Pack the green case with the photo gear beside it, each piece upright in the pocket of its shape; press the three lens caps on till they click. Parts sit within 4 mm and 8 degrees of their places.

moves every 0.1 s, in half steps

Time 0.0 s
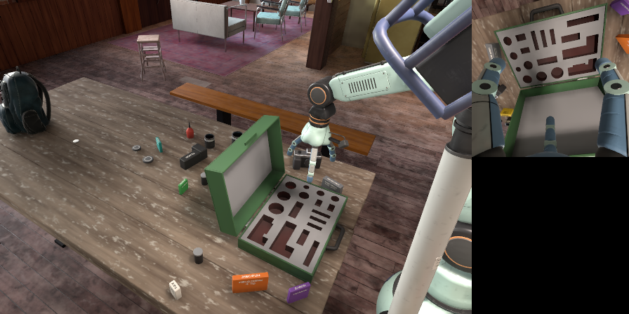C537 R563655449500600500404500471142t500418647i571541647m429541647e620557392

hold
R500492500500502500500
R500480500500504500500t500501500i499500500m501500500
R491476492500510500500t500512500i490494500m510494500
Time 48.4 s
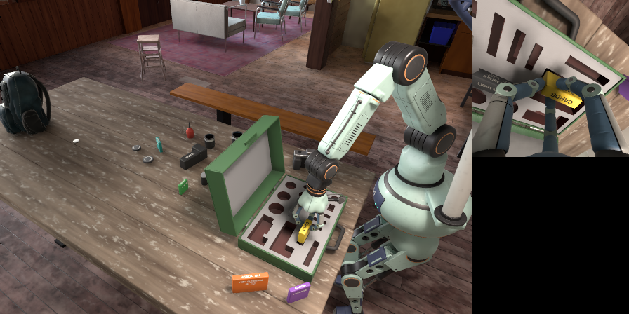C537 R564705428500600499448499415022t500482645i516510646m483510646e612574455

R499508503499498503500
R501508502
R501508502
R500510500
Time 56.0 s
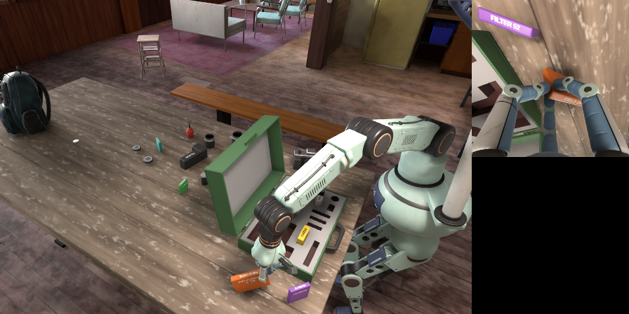C537 R524709383500600501401501486009t500491643i513506645m487506645e593616429

R544432531500474500500
R556428542500468500500t500511494i470489479m530489479
R565432550500466500500
R571440554500464500500
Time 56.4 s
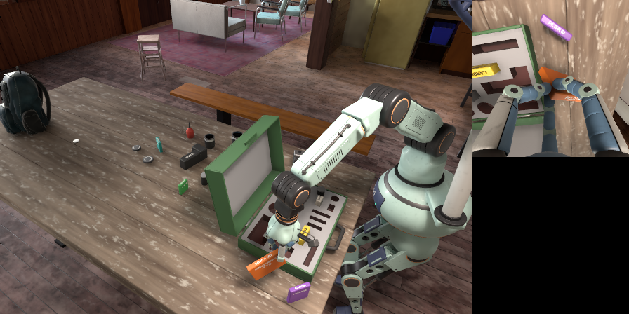C537 R535694391500600500406500466008t500493642i513505645m487505645e602593437

R577454558500462500500t500510494i469490478m531490479
R579470560500462500500
R581488559499462498500
R581502559501460497500
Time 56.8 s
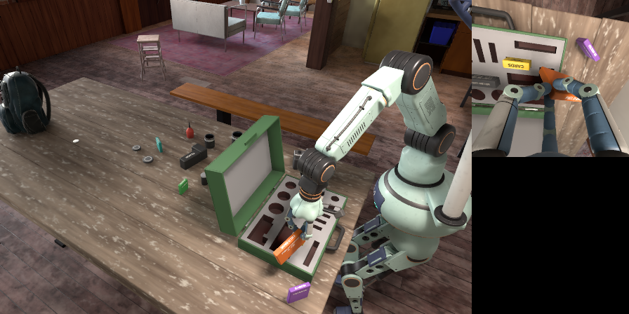C537 R553686405499600499421498438008t500493642i513506645m487505645e614575448

R578520556502460499500t500509495i468490477m532490478
R572534550500462500500
R557540538500468500500
R538540525502476499500t500508496m532490477
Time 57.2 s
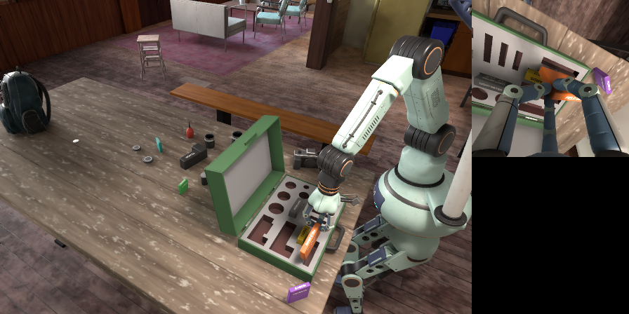C537 R568691415499600499440498420008t500493642i513506645m487506645e620569453

R519538513501486497500
R506534504499494498500t500507496i468491477m532491478
R501520502m532492478
Ri467491476m533491477
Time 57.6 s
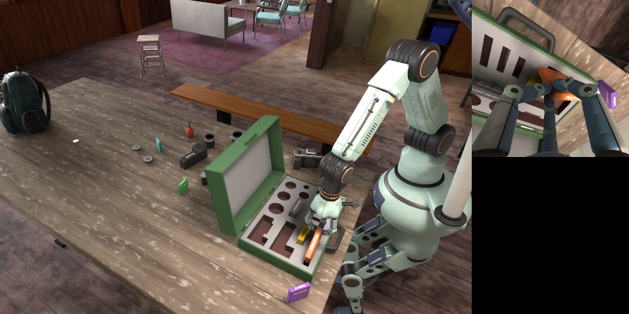C537 R571699417500600499448499415008t500493642i513506645m487506645e618571452

Ri468492477m532492478
Rt500506497
R499496498t500505497i468492478
R500482500
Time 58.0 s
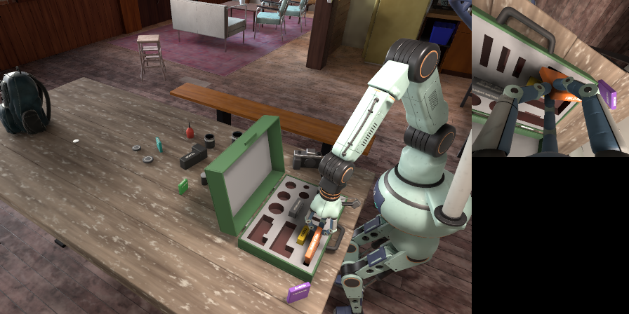C537 R571699417500600499447499415008t500493642i513506645m487506645e618571452

R497464499500498500500i467492477m532493478
R485450494500496500500t500505498
R468444488500492500500t500504498
R442440479501488502500i467493477
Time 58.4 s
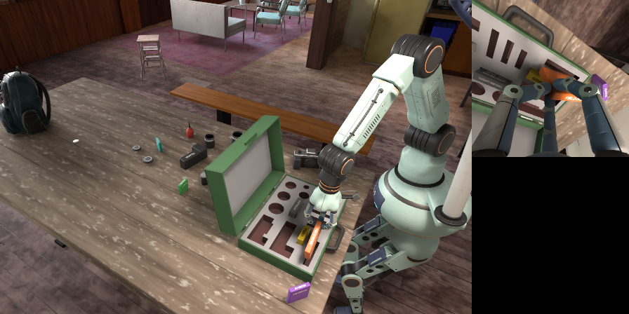C537 R569691416500600499449499414008t500493642i513506645m487506645e621568454

R421438474501486502500t500504498
R411444473500486500500m533494478
R404452478500486500500t500503499
R399462482500486500500
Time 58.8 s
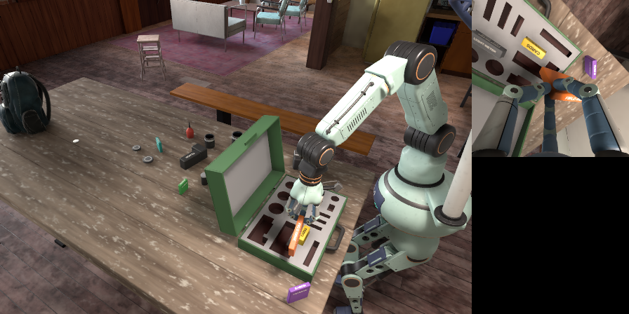C537 R552678411500600500459500409008t500493642i513506645m487506645e615573451

R393470483501486502500t500502499
R396488478501486502500
R402506474499488503500m533494478
R418518477499488503500
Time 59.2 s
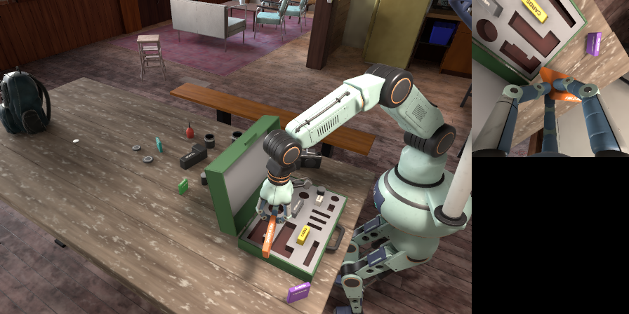C537 R527674406501600500469500405008t500493643i513506645m487506645e601589445

R440526480499490503500
R468530488
R490528495t500502500
R498516501
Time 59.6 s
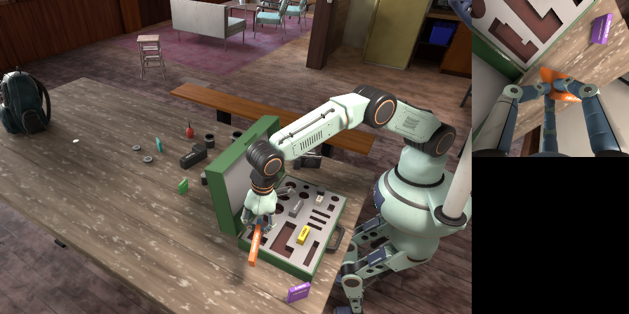C537 R519680403500600500474500404008t500492643i513506645m487506645e595600442

R500506500i466493476
hold
hold
hold
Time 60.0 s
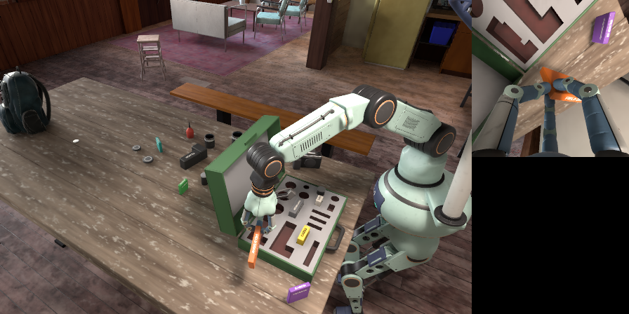C537 R519681403500600500474500404008t500493643i513506645m487506645e595600442

B494496500
B484490500
Rt500501499 B472482501
B462476501
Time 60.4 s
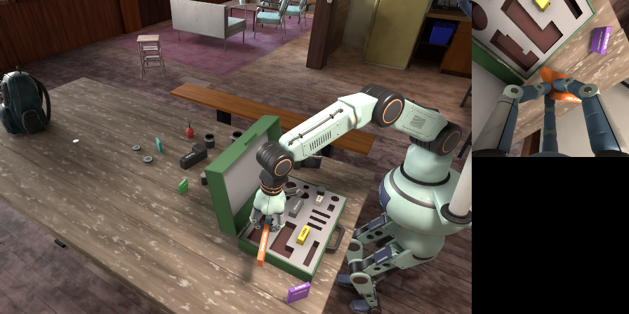C537 R528682406500600500474500404008t500492643i513506645m487506645e602600444

B455471501
B452468502
B451467502
Rt500501500m533494477 B451468501
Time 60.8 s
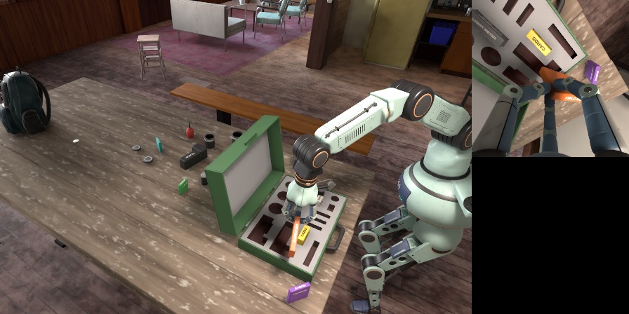C537 R553681414500600500474500403008t500492643i513506645m487506645e625600452

B455471501
B462476501
B471481501
B482488501
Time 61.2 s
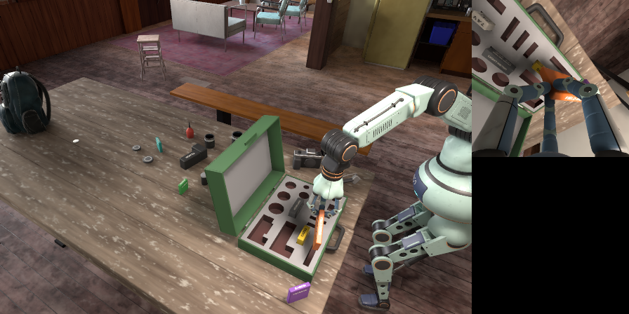C537 R570681419499600500474500403009t500492643i513506645m487506645e645599459

hold
hold
hold
hold
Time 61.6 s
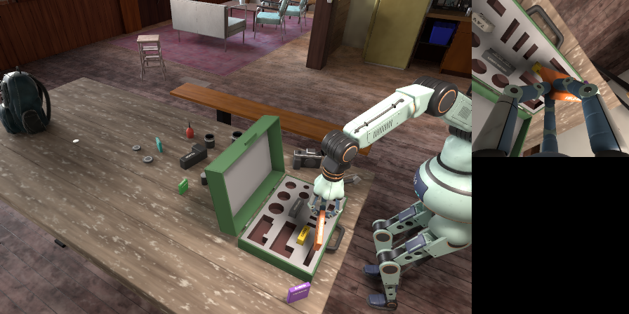C537 R570682419500600500475500403009t500492643i513506645m487506645e647599459

hold
hold
Rt500501500
hold
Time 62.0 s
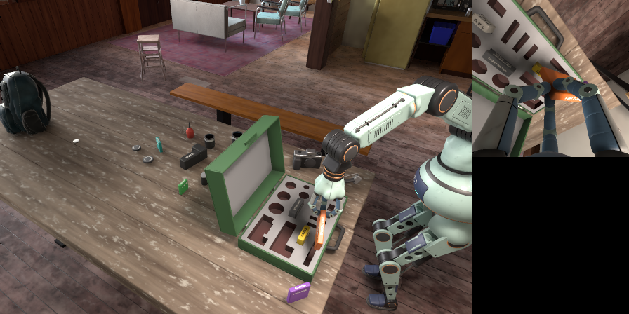C537 R571681420500600500475500403009t500492643i513506645m487506645e647600459

hold
R500480500
R502462499496502501500
R503462497491508505500
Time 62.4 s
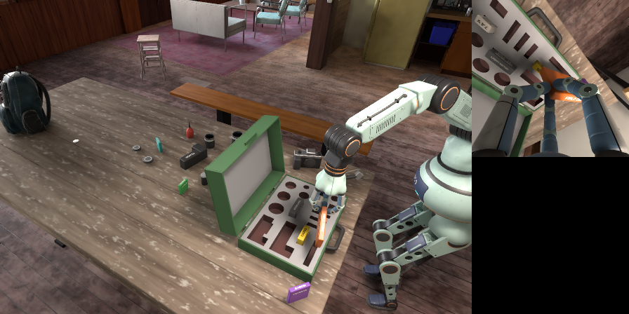C537 R571676419499600498473498404009t500492643i513506645m487506645e647598460

R504478494486512509500
R504504494477518512500
R504532499468524513500
R506558504462526513500
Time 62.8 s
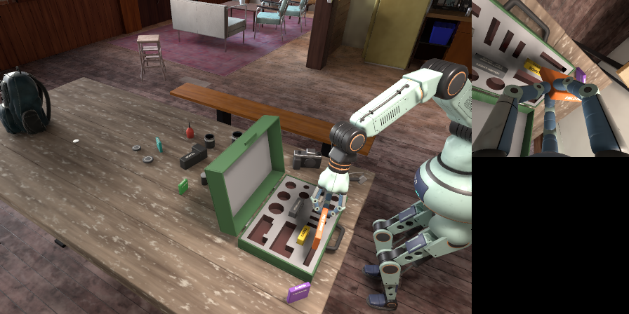C537 R572680418488597480460477411009t500492643i513506645m487506645e652589465

R507576508462526513500
R505578509474520511500
R504570505487510506500
R503556501494504502500
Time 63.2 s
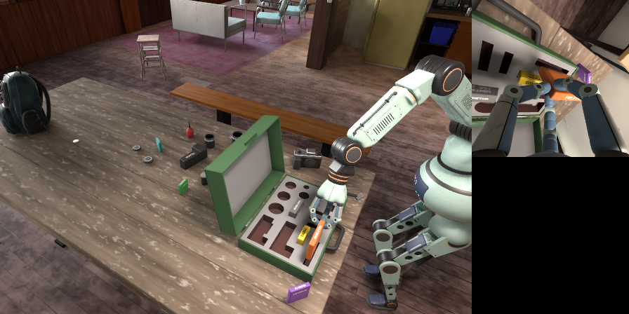C537 R572696419480592467452462421009t500492643i513506645m487506645e651588469

R500540500
R500520500t500501500
R500504500
hold
